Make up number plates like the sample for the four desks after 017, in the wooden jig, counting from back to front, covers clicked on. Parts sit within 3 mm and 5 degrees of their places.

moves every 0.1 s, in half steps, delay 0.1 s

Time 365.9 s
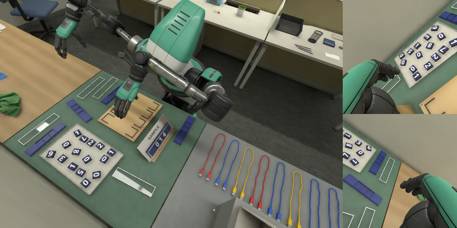C554 R397633435500600501440500420096t515488623i521606624m504606625r487607622l472604602e424639517 L469648366500600500559500580096t515512623i521394624m504394625r487393622l472396602e558621349

hold
Rm500498500
Ri498500500m500481499r500489501l500498501
Ri496500500m500456485r500458494l502476507
Ri495500500m502445462r502437467l506446496
Rm502459456r503449447l507439468
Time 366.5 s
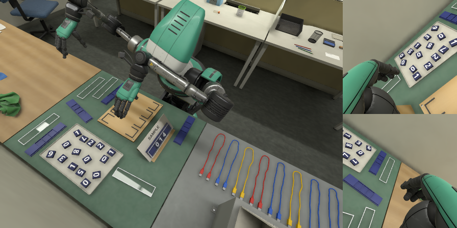C554 R397633435500600501440500420086t515488623i518605624m504573618r487577620l473589608e424639517 L469648366500600500559500580096t515512623i521394624m504394625r487393622l472396602e558621349

Ri498500500m502482469r502476456l505461455
Rl501488464
Rm500499494r500500496l500500486
Rm500500495r500500498l501500497
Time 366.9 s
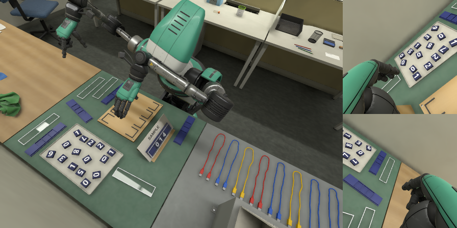C554 R397633435500600501440500420072t515488623i516605624m506544579r490539570l478538564e424639517 L469648366500600500559500580096t515512623i521394624m504394625r487393622l472396602e558621349

Rr500500498l501500498 L516496496
L541490490
Rr500500498 L574482484
Rl500500499 L599476477
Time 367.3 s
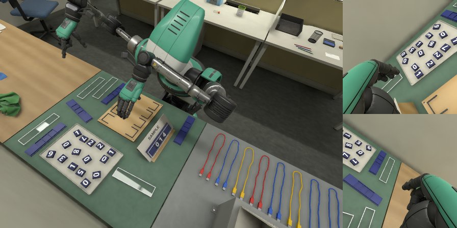C554 R396633435500600501440500420072t515488623i516605624m506544574r490539568l479538561e424639517 L474647365500600500559500581096t515512623i521394624m504394625r487393622l472396602e561621348

Rr500501499l500501499 L619476472e609518491
Rr500501499 L629478470e619526497
Rl500501499 L632480469e623534505
L634480469e621542513
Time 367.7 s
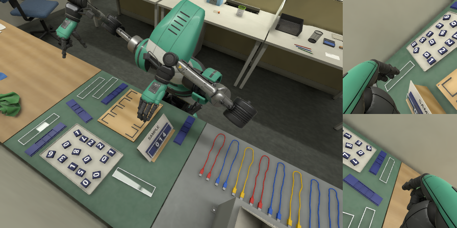C554 R396633435500600501440500420072t515488623i516605624m506544574r490540567l479539560e424639517 L497642359499600499559501581096t515512623i521394624m504394625r487393622l472396602e581625346

L634484469e615548523
L634488469e613556532
L634490469
L634492469
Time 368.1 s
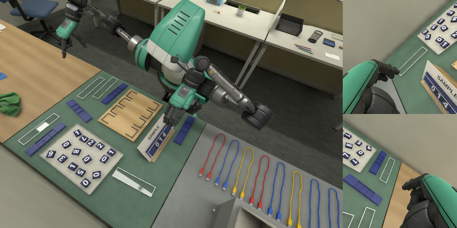C554 R396633435500600501440500420072t515488623i516605624m506544574r490540567l479539560e424639517 L524640353499600499559501581096t515512623i521394624m504394625r487393622l472396602e605635350

L636496468
L634502467
L634506467
L634512467
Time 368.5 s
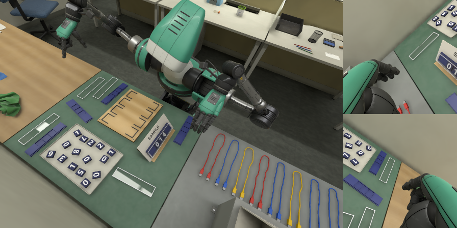C554 R397633435500600501440500420072t515488623i516605624m506544574r490540567l479539560e424639517 L551640347499600499559501581096t515512623i521394624m504394625r487393622l472396602e624649361

L634520469
L631528470e552562592
Re502498501 L619536472500500500500e546546604
L601544477e540528612
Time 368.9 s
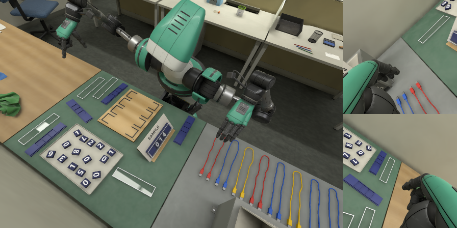C554 R396633435500600501440500420072t515488623i516605624m506544574r490540567l478539560e424639517 L577644341499600500559500580096t515512623i521394624m504394625r487393622l472396602e636662377

L576548481500500498500e529514602
L549536488e516506572
L526526496
hold
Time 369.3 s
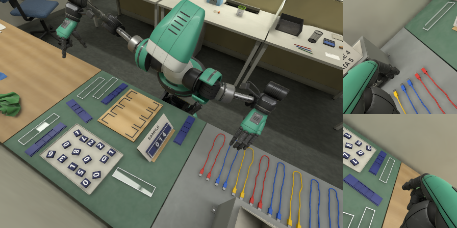C554 R397633435500600501440500420072t515488623i516605624m506544574r490540567l479539560e425639517 L591653338500600500560500580096t515512623i521394624m504394625r487393622l472396602e643666397

hold
hold
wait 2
R496502501498500499500
R488504503497502495500
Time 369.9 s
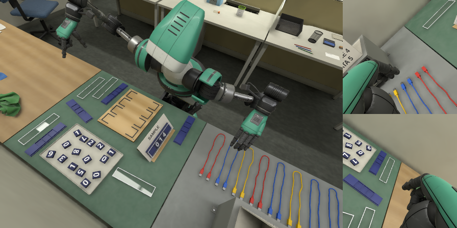C554 R397633435500600501440500420072t515488623i516605624m506544574r490540567l478539560e425639517 L591654337500600500560500580096t515512623i521394624m504394625r487393622l472396602e643667399

R477510506494504491500
R468516506491504488500e495520503
R462524503488504484500e493530504
R455528503485504483500e492534502
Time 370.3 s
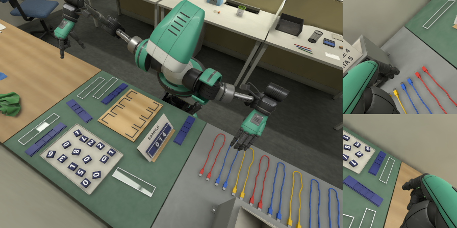C554 R393635435505600497439500421072t515488623i516605624m506544574r490540567l478539560e424642517 L591654337500600500560500580096t515512623i521394624m504394625r487393622l472396602e643667399

R449540500485504479500e486546493
R445546493482504478500e485548491
R443554485482504476500e484550483
R443560477482504476500e480554478
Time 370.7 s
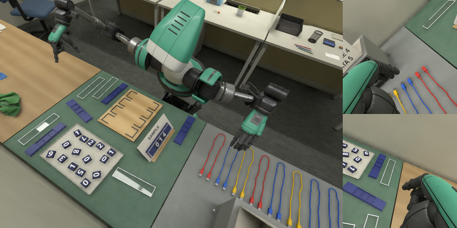C554 R384643435519597486437501422072t515488623i516605624m506544574r490540567l479539560e421650516 L591654337500600500560500580096t515512623i521394624m504394625r487393622l472396602e643667399

R444574466483502473500e478552468
R449578451483500473500e478552460
R457582434485498475500e478550452
R466582420488496476500e474544438
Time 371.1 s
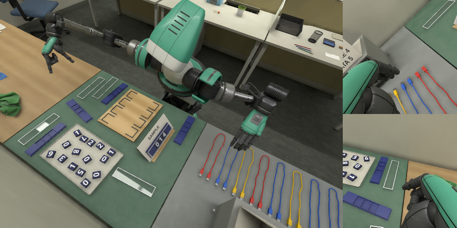C554 R374656427536590474437503423072t515488623i516605624m506544574r490540567l478539560e417661511 L591654337500600500560500580096t515512623i521394624m504394625r487393622l472396602e643667399

R476584405490494478500e477538434
R486582392493494481500e480532427
R496578384495492487500e481520422
R507568379498490492500e484508418
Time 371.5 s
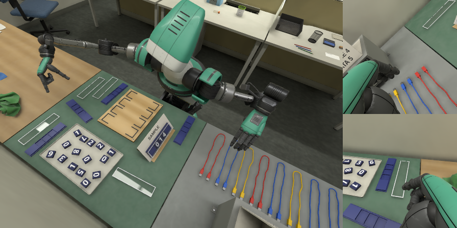C554 R369673409551581470441508420072t515488623i515605624m506544574r490540567l479539560e412669497 L591654337500600500560500580096t515512623i521394624m504394625r487393622l472396602e643667399

R515560377503490497500e487498413
R521550377507490502500e490488412
R522542381508492508500e495478413
R522528389508492515500e500468416
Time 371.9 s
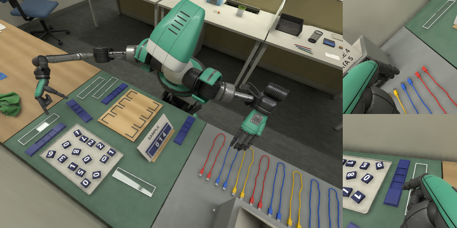C554 R372685385556580476448511415072t515488623i515606624m506544574r490540567l478539560e409669479 L591654337500600500559500580096t515512623i521394624m504394625r487393622l472396602e643667399

R519516401509494518500e505460420
R512506415510494524500e508456426
R504496425511496528500e512452431
R495488437512498532500e516450438
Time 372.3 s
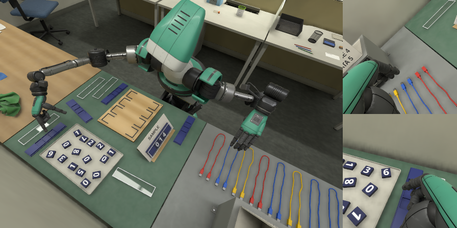C554 R375689365547587485452512413072t515488623i515606624m506544574r490540567l479539560e410661462 L591654337500600500560500580096t515512623i521394624m504394625r487393622l472396602e643666399

R487480450510498533500e518450448
R480476462508500533500e518452456
R477474473508500533500e516458463
R474472480508500531500e517462469 L500498500
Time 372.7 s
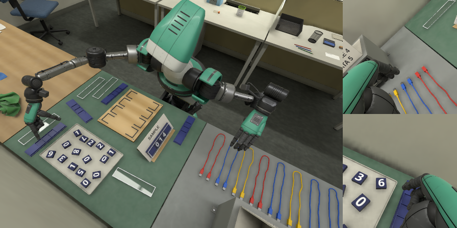C554 R372686354528596493451507413072t515488623i515606624m506544574r490540567l479539560e414652450 L591654337500600500560500580096t515512623i521394624m504394625r487393622l472396602e643667399

R474474486507500529500e516466473
R475472490506500525500e516472480
R480476495505500521500e511478485
R483482498504500516500
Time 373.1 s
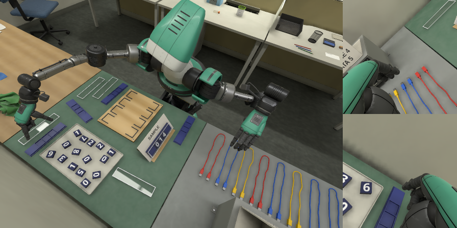C554 R366681351508600498450502413072t515488623i515606624m506544574r490540567l479539560e417644445 L591653337500600500560500580096t515512623i521394624m504394625r487393622l472396602e643666399

R489484499502500510500
hold
R498498500500500502500
hold
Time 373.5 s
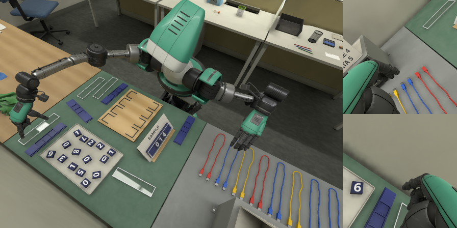C554 R363678351501600500450500413072t515488623i515605624m506544574r490540567l479539560e419643443 L591653337500600500560500580096t515512623i521394624m504394625r487393622l472396602e643667399

hold
R502498500
hold
hold
hold
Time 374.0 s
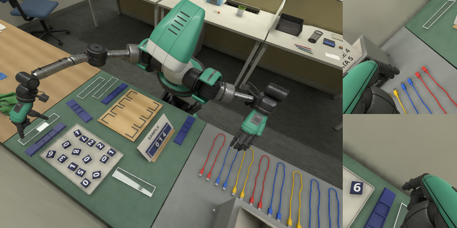C554 R363678351500600500450500413072t515488623i515606624m506544574r490540567l478539560e419643443 L591654337500600500560500580096t515512623i521394624m504394625r487393622l472396602e643667399

R502498500
hold
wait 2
R499518502500502500500t500503501i500498501
R499540504t500508501i500492501
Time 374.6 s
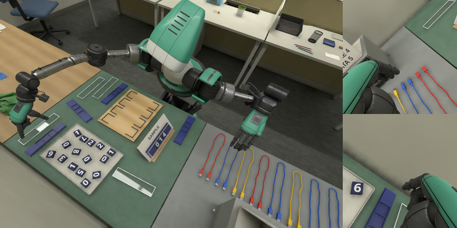C554 R363678351500600500450500413072t515488623i515605624m506544574r490540567l479539560e419642443 L591654337500600500560500580096t515512623i521394624m504394625r487393622l472396602e643667399

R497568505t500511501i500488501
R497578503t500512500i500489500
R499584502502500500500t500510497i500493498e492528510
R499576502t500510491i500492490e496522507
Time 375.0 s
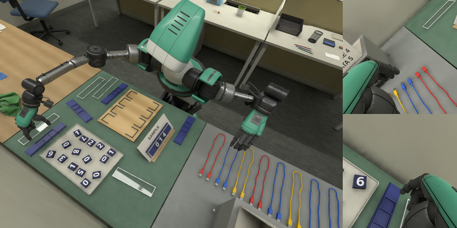C554 R363689352500600500450500414054t515499624i516592626m506544574r490540567l478539560e416647446 L591654337500600500560500580096t515512623i521394624m504394625r487393622l472396602e643667399

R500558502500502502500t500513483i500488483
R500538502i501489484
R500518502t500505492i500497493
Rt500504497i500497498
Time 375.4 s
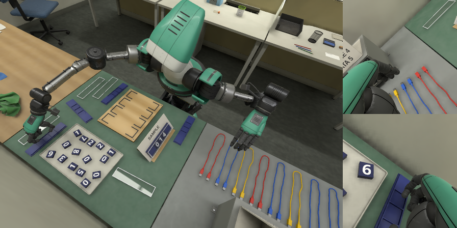C554 R363701352500600501449501414032t516514610i516578610m506544574r490540567l479539560e415651447 L591653337500600500560500580096t515512623i521394624m504394625r487393622l472396602e643667399

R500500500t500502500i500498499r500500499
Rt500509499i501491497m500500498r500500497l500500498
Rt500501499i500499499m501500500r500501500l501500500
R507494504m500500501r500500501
